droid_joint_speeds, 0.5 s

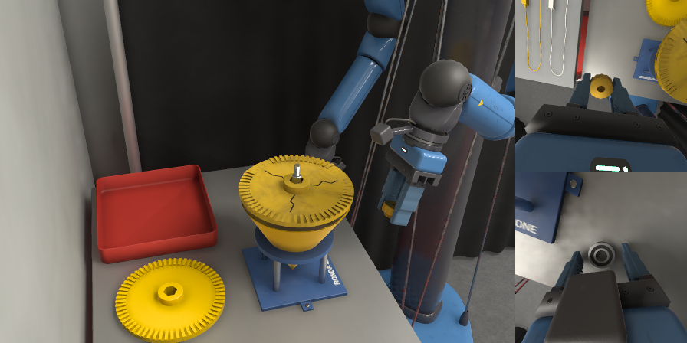R joints 5 -32 82 1 -32 -1, 213 -226 19, 32 -2 -95, -8 -100 0, 72. L joints -12 0 124 0 -103 155, 467 132 360, 33 -7 -94, -58 -80 -15, 37. Torso joints 845. Base. Camera 1176 433 941, -63 -53 -56, -65 76 0

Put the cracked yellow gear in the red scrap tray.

[0.02, -0.16, 0.38, -0.01, -0.23, 0.00, 0.13, 0.00, 0.00, 0.00, 0.00, 0.00, 0.00, 0.71, 0.000, 0.000, 0.000, 0.000]
